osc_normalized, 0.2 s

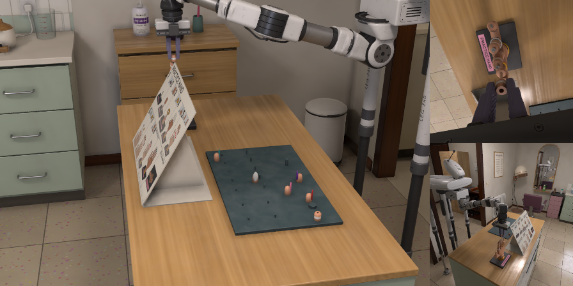R 813 -303 251, 0 1 -100, -99 17 0, 16. Base. Camera 1308 1527 825, -30 -85 -43, -94 33 0

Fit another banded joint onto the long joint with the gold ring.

[0.001, 0.002, -0.049, 0.000, 0.000, 0.000, 1.00, 0.000, 0.000, 0.000]
